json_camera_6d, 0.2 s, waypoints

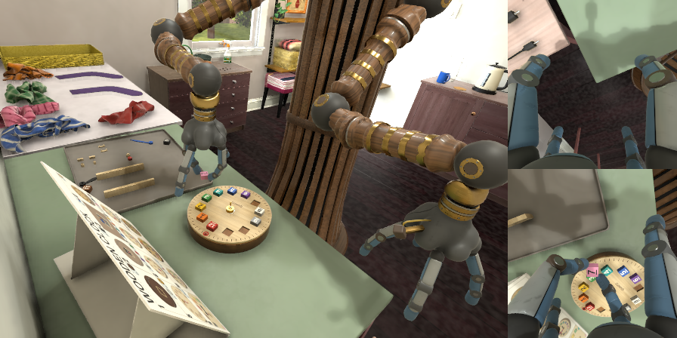R -151 10 874, -10 83 54, 89 33 -33, 27, tips 0 -23 179, 127 0 172, 0 24 179, -118 0 177. L 357 228 633, -10 83 54, -86 -34 37, 195, tips 0 110 179, 110 0 179, 0 -110 179, -110 0 179. Base. Camera 603, 10 -83 -54
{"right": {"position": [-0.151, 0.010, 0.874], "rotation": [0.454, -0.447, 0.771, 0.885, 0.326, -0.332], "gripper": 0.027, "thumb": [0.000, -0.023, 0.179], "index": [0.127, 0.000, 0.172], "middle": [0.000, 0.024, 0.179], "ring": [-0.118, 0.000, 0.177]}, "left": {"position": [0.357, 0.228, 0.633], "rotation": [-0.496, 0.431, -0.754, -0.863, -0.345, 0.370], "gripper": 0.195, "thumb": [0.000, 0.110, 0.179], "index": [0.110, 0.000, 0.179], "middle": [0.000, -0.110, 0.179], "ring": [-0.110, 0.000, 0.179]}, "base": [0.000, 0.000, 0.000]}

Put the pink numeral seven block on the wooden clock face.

{"right": {"position": [-0.089, 0.030, 0.864], "rotation": [0.192, -0.520, 0.832, 0.976, 0.190, -0.107], "gripper": 0.013, "thumb": [0.000, -0.015, 0.175], "index": [0.129, 0.000, 0.171], "middle": [0.000, 0.012, 0.173], "ring": [-0.117, 0.000, 0.177]}, "left": {"position": [0.357, 0.228, 0.633], "rotation": [-0.496, 0.430, -0.754, -0.862, -0.346, 0.370], "gripper": 0.195, "thumb": [0.000, 0.110, 0.179], "index": [0.110, 0.000, 0.179], "middle": [0.000, -0.110, 0.179], "ring": [-0.110, 0.000, 0.179]}, "base": [0.000, 0.000, 0.000]}
